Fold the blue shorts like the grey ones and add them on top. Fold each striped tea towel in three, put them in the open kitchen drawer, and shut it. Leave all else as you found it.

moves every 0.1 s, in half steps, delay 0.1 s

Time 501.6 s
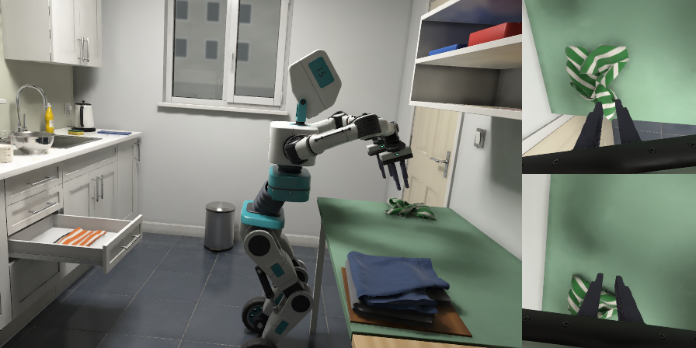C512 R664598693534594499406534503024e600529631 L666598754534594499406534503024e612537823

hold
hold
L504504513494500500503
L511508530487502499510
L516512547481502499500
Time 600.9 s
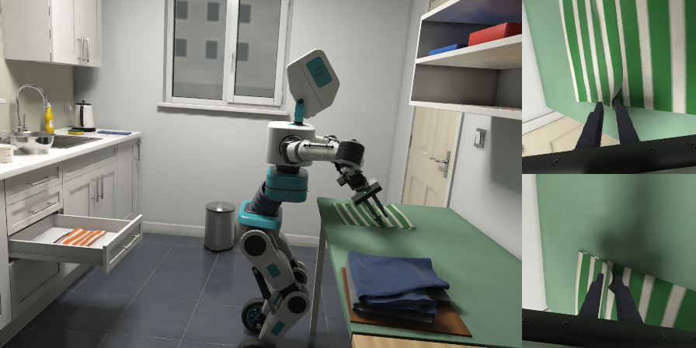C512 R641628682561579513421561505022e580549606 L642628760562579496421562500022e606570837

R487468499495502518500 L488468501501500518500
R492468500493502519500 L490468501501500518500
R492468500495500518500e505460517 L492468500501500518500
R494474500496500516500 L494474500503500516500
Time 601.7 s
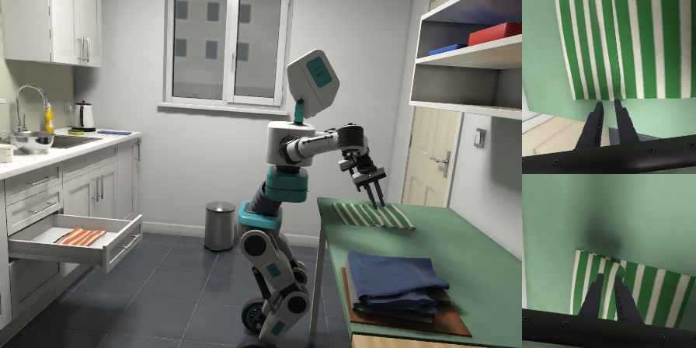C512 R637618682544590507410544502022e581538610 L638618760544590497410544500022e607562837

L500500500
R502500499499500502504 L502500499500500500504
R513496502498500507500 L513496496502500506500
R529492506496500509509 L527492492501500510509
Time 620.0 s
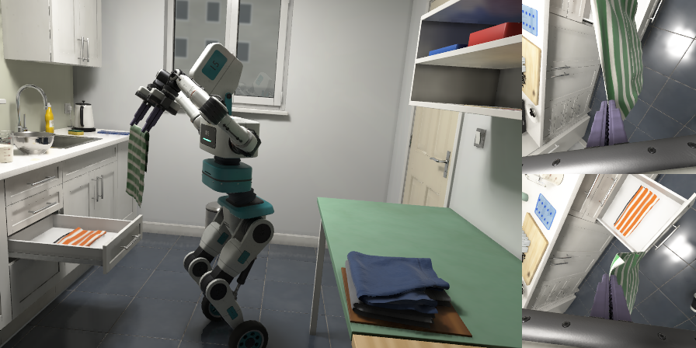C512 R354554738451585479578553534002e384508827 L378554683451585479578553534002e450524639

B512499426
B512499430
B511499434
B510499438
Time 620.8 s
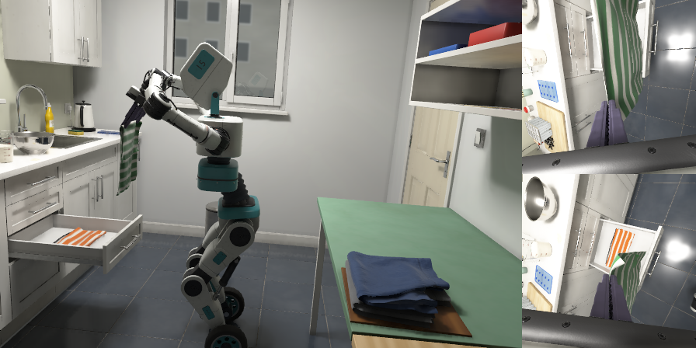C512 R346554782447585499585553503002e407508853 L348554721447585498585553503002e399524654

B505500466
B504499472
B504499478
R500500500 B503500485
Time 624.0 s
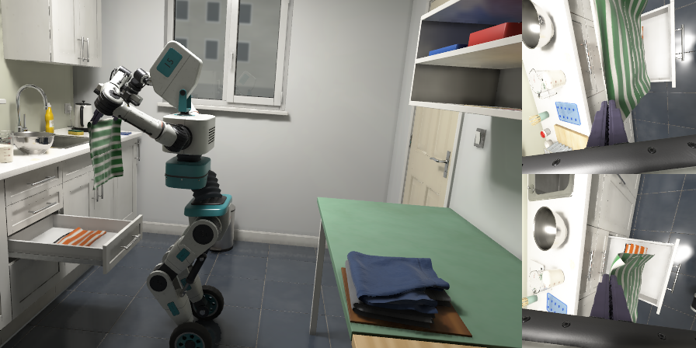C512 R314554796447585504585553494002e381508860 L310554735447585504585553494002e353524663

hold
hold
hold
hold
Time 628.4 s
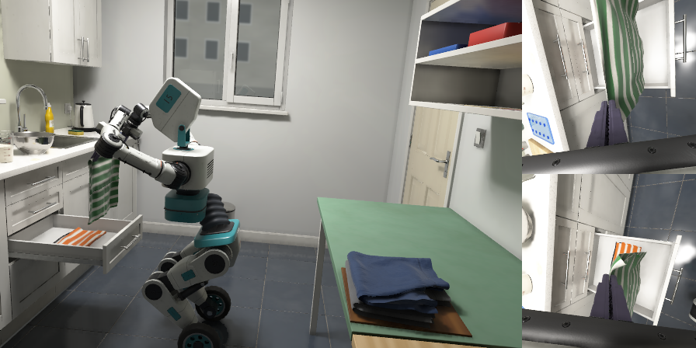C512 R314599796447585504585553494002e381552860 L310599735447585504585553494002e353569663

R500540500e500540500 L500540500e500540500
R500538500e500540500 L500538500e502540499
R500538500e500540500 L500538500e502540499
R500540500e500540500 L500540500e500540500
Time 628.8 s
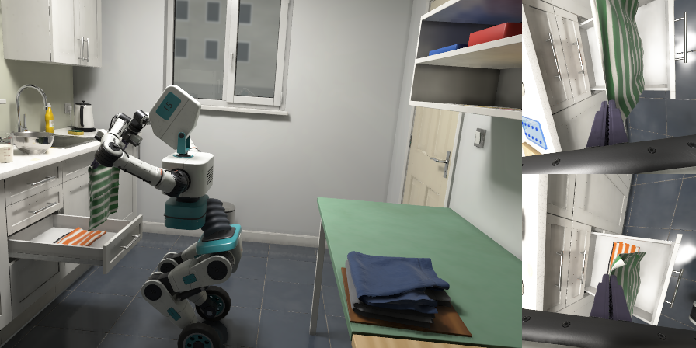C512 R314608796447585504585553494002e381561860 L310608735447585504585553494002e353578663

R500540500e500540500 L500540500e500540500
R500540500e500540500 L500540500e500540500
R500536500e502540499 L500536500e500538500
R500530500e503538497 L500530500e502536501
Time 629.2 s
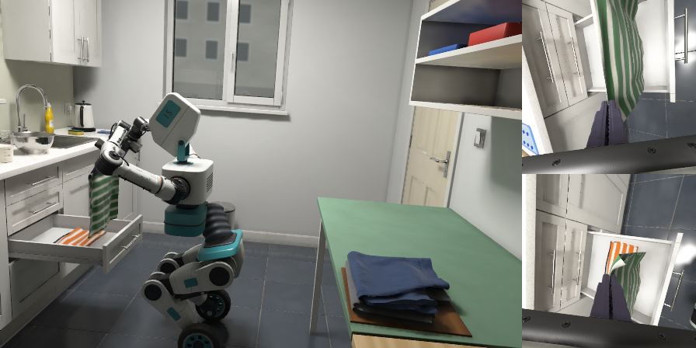C512 R314616796447585504585553494002e381570860 L310617735447585504585553494002e353586663

R500520500e501528498 L500520500e502526501
R500510500e500514500 L500510500e500512500
hold
hold
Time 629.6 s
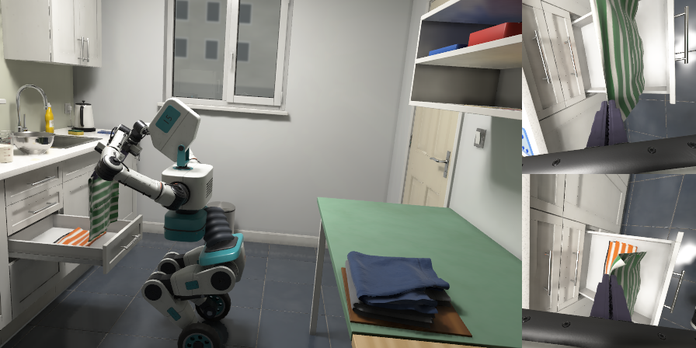C512 R314619796447585504585553494002e381573860 L310619735447585504585553494002e353590664

hold
hold
R493508504 L492506502
R486514508 L485514506
R476522511 L476522511
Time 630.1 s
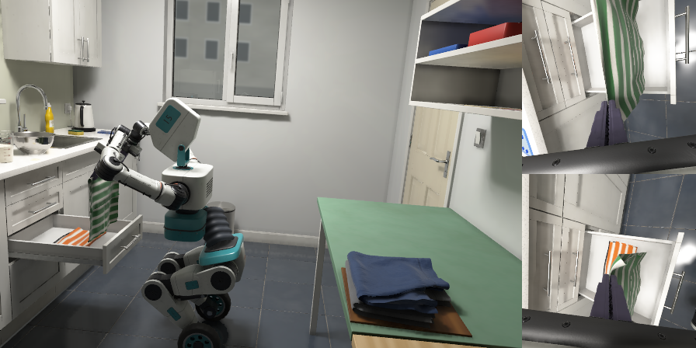C512 R312621797447585504585553494002e380574861 L308621736447585504585553494002e353590664

R470524513499500502500 L470524513501500502500
R468528513 L467526514
R469526515501500502500 L467526516
R469526515 L468528513499502502500
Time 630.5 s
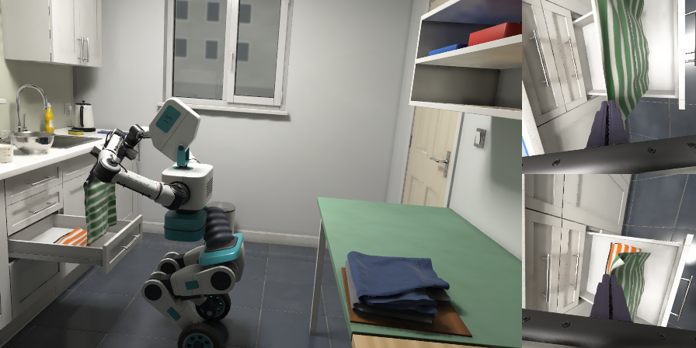C512 R306626800447584504584554494002e378578862 L301626739447585504584553494002e350593666

R468526513501500502500 L468526513
R468528511499500504500 L467528509501500504500
R469530507 L469528507
R470530503499500504500 L470530503501500504500
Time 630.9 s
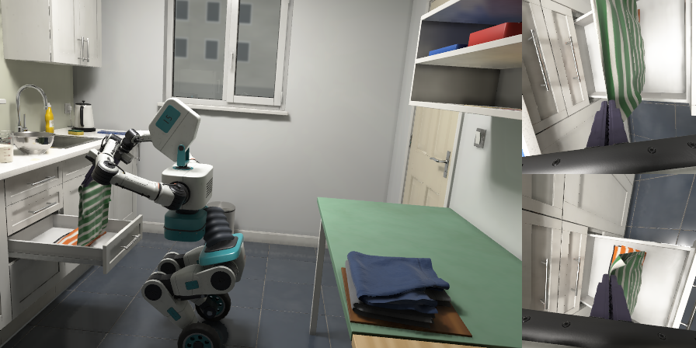C512 R299632802445584504583555494002e375581863 L294632741445583504583555494002e347597668

R468528503501500504500e488506493 L468530503
R468528503501500504500 L465528502499500504500
R465524502500500506500 L465524502500500506500
R463524502 L464522504
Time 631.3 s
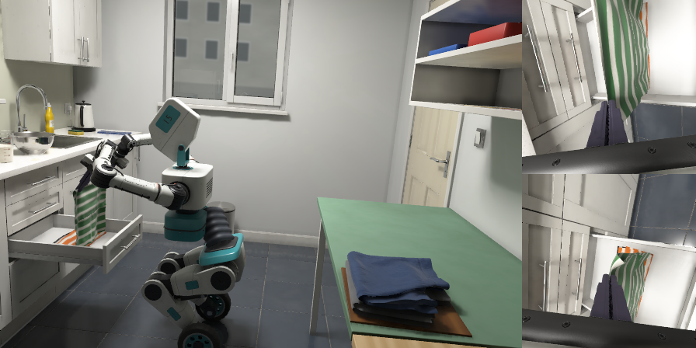C512 R291638802442582504581558494002e372583862 L287638742442582504581558494002e345601669

R461522503501500504500 L461520503501500504500
R459520503501500504500 L461522503502500506500
R462520505500500506500 L461522503e495508506
R462520505500500506500 L462520505499500504500
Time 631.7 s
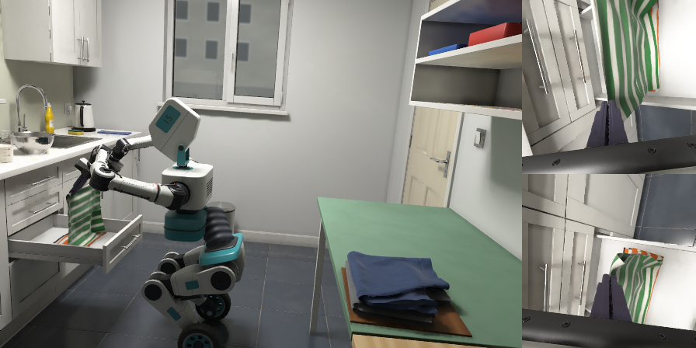C512 R283643803440580504580560494002e368587860 L278643742440580505580560494002e344603670

R462520505 L462520505500500506500
R461522503501500504500 L461522503502500506500
R463522502500500506500 L463522500502500506500
R463522502500500506500 L463522502
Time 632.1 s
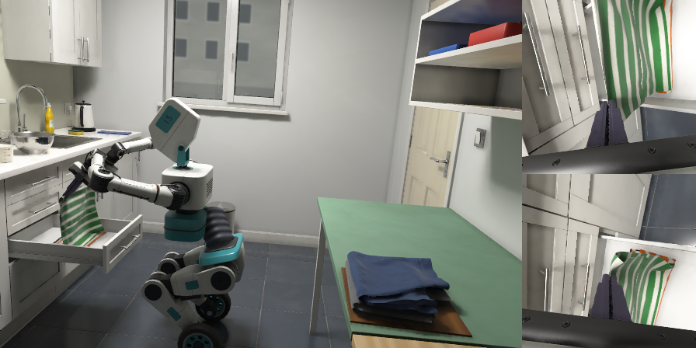C512 R274648804437578505578563494002e364590858 L270648743437578505578563495002e342606672

R464524504500500506500 L464524504499500504500
R466526504e486510487 L466526504500500506500
R466526504501500504500 L468528503
R468528503502500506500 L467526501501500504500
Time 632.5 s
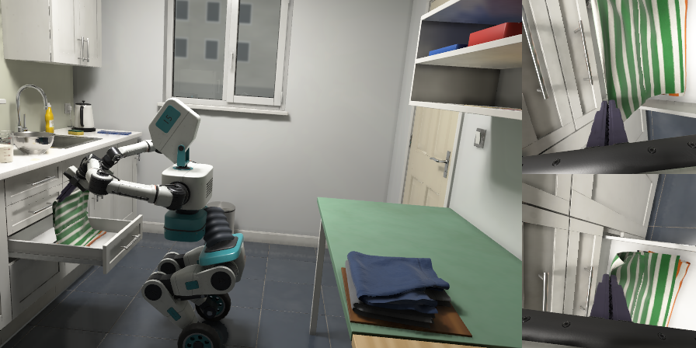C512 R267653804435576505576565495002e361593856 L262653744435576504576565495002e340610674

R468530503 L466528504501502504500
R468528503499500504500 L466528504500502506500
R466528504499500504500 L468528503
R468528503500500506500 L468528503501500504500
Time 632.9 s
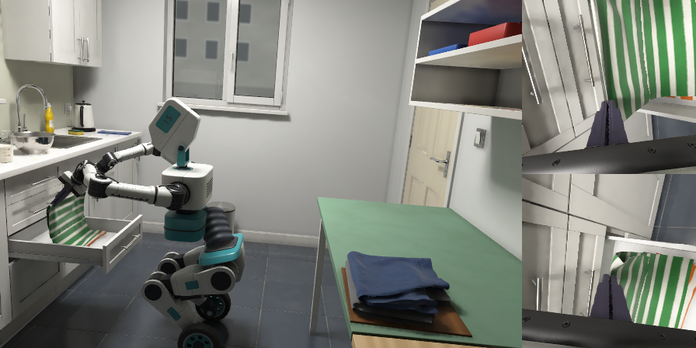C512 R259660805433574505574567494002e358597854 L255659744433574505574567494002e339614677

R469528501 L470530503502500506500
R470530503501500504500 L470530503
R468530503502500506500 L470530503499500504500e496510514
R470530503500500506500 L468530503500500506500
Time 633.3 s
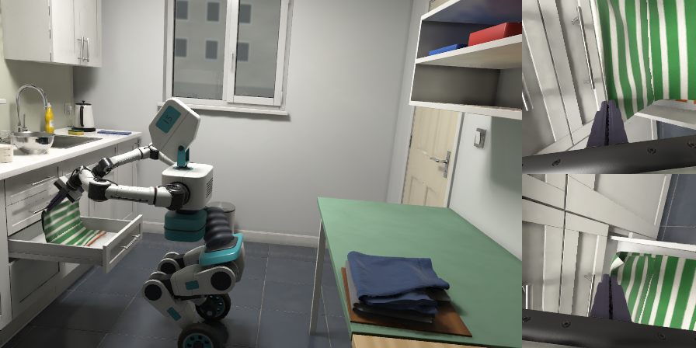C512 R252666806430571505571570495002e354602851 L248666745431572505572570494002e337618679

R470530503499500504500 L470528503502500506500
R470530503500500506500 L471530502502500506500
R471532502500500506500 L473532501500500506500
R478526502500500506500 L478528502500500506500
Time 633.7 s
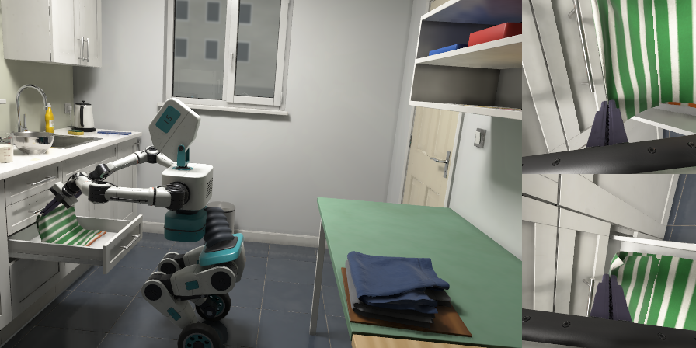C512 R246673806428569505569573495002e351608848 L241673745427569505568573495002e336622682

R485518500502500506500 L484520501
R492510500 L491508498501500504500
L498504501
hold
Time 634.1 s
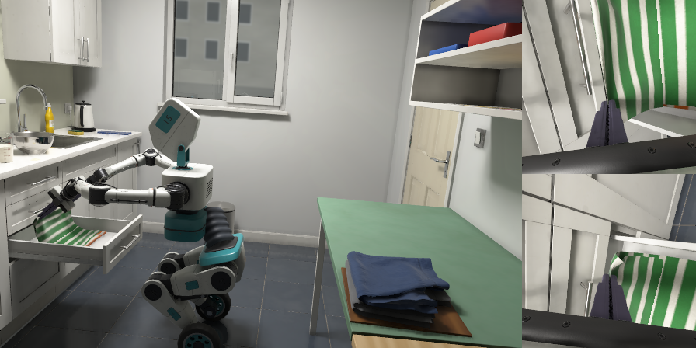C512 R244676806426567506567574495002e350610847 L239676745426567506567574495002e336625683

hold
hold
hold
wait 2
R508502500501500502500 L508502500
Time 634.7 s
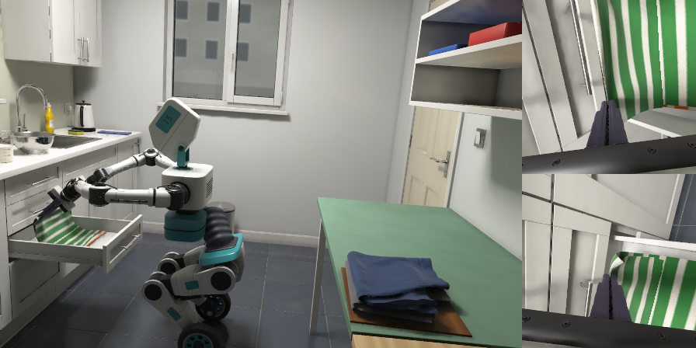C512 R244676806426567506567574495002e350610847 L239676746426567506567574495002e336625683

R518506499499500504500 L516506499501500502500
R527510500499500504500 L527510499500500506500
R532514501501500504500e509494518 L533514499500500506500
R533516499501500504500e509496516 L535516498501500504500
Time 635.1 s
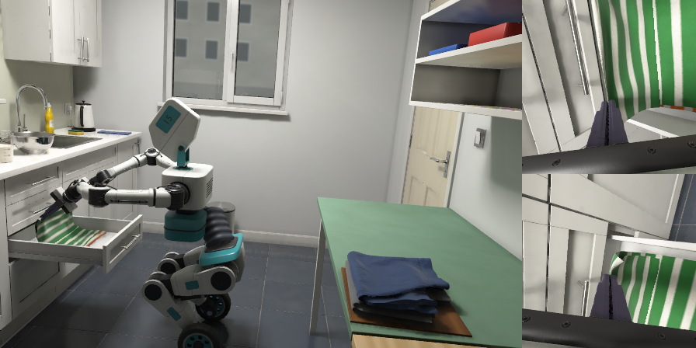C512 R248677806424565506565576495002e352609851 L244677746424565506564576495002e337626679

R534518496499500504500e507504517 L535520498501500502500
R535520498e507506517 L534520496
R535520498e506504513 L535518498501500502500
R534518496 L534518496
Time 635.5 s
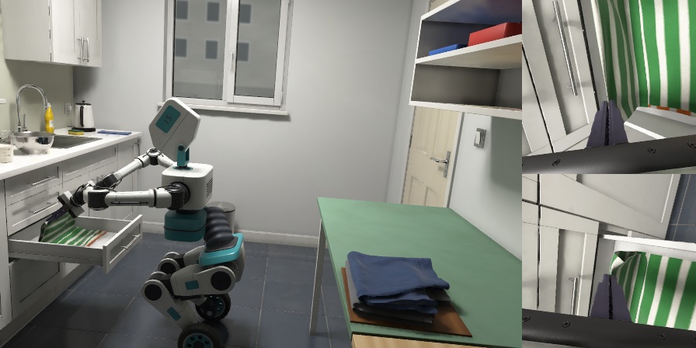C512 R256681806423563505563578495002e354610855 L251681745423563506563577495002e338628675

R536516496 L534518496
R537516498 L536516496499500498500
R537518498501500498500 L537518498499500496500
R536518496501500496500 L537518498499498496500e502496493
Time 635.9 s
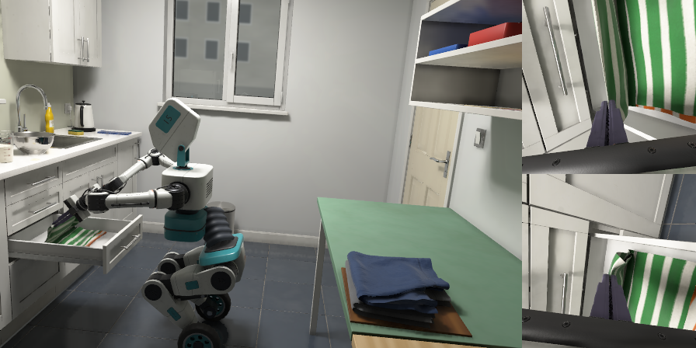C512 R264685805423563505563577495002e355611858 L259685744423563506563577495002e339629671

R537518498500500494500 L536520496498498494500e504498491
R535522498500502492500 L534520496500500494500e504502491
R534526496500502492500 L534526496500500492500e504504491
R534530496500500492500 L533528499499500490500e501508498
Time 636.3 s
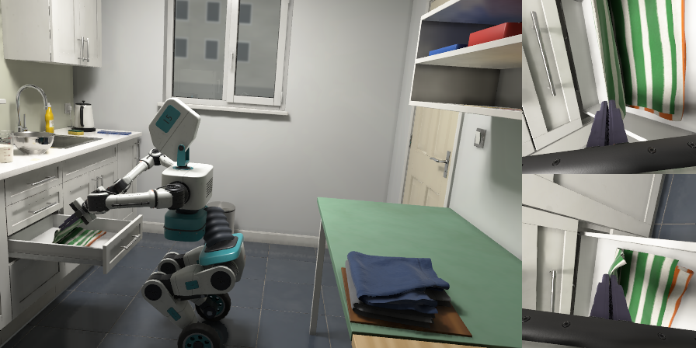C512 R271690804426567506567574495002e356611859 L267689744425566506566575496002e340630670

R533526499500500492500 L533526499499500490500
R530530497499500490500 L530530497499500490500
R526534497499500490500 L526534497499500490500
R524534497499500490500 L524534497499500490500
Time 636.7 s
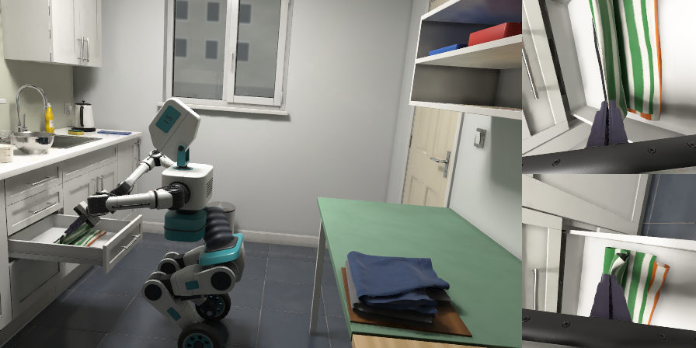C512 R278696804431572506572570495002e356613859 L274696743431572505572570495002e341632669

R524534497499500490500e498506499 L524534497497500490500
R524536497499500490500e498506499 L522536498498500492500
R520536498500500492500e498508499 L521538500500500492500
R515532500498500492500 L516532499500500492500
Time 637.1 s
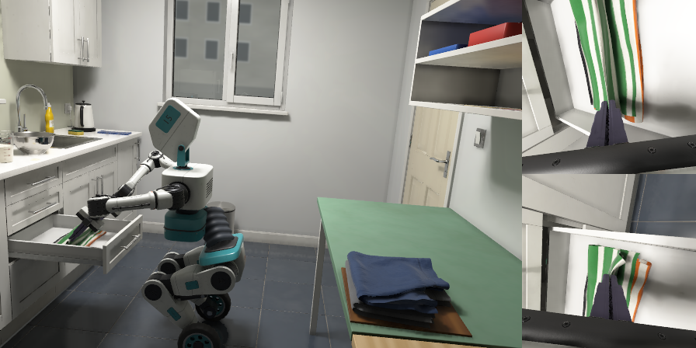C512 R284704803436577505576564494002e355615859 L279704743435576504576565494002e341635669

R510522499498500494500 L510522499500500494500
R506512500
L502504499
hold
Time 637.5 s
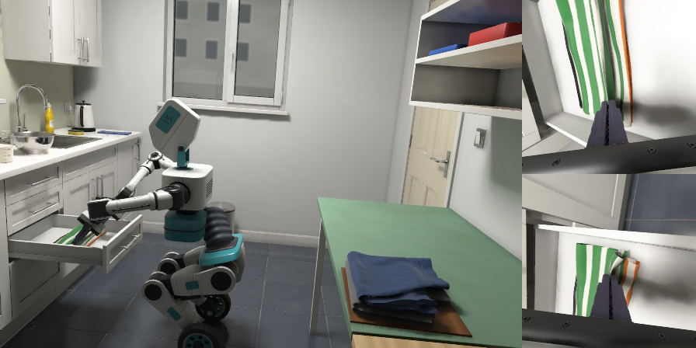C512 R286708803438579505578562494002e355617859 L281708743438579505578562495002e341636669

hold
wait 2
R502500499 L504500499
R506502498 L506502500
R508502500 L508502500
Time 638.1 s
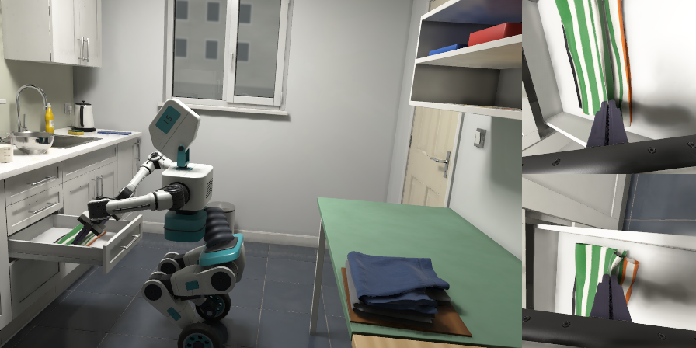C512 R286708803438579505578562494002e355617859 L282708743438579505578562494002e341636669

R508502500 L508502500
R508502500 L508502498
R508504500 L508504498
R506502500 L506502500
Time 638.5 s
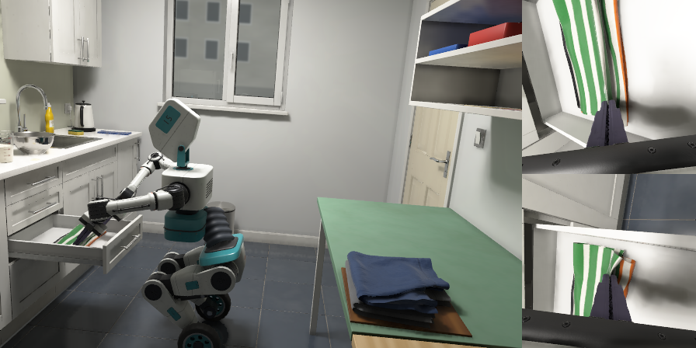C512 R288708803438579505578562494002e355617859 L283708742438579505578562495002e341636668

hold
L500500500
hold
R498500501500500500510 L500500500500500500509
R498498501500500500509 L498498501
R498498499500500500522 L496498499500500500522
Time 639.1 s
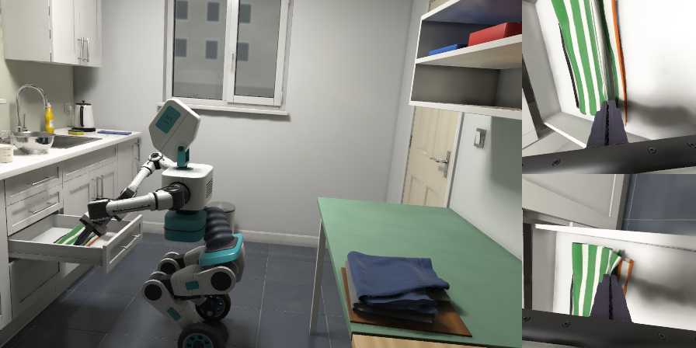C512 R288708803438579505578562494002e355617860 L284708743438579505578562495002e341637668

R496496499 L496496499
hold
R498498501 L498498501
hold
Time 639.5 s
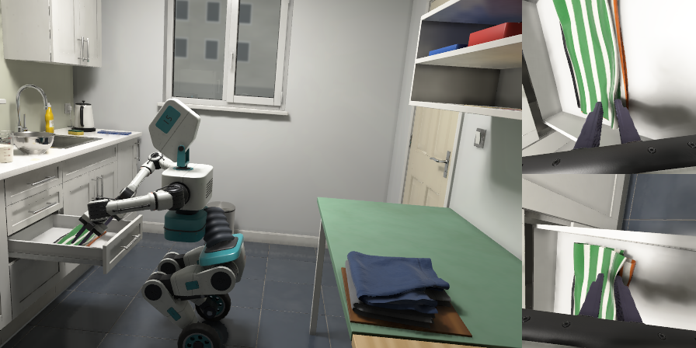C512 R287708803438579505578562494024e355617859 L283708742438579505578562494024e341636668

hold
hold
R508494500501500496500 L508492500499500496500
R516486499500500494500 L516484499498500494500
